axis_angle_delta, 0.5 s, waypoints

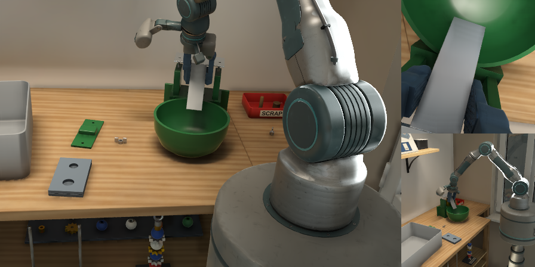R 589 311 166, 31 4 -95, -10 99 0, 43. Base. Camera -701 149 741, 86 8 -50, 14 -99 9

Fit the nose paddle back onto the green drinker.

position: 0.0 0.0 -1.4; rotation: -0.01 -0.91 -0.42 1.1; gripper: 3.4
base: 0.0 0.0 0.0
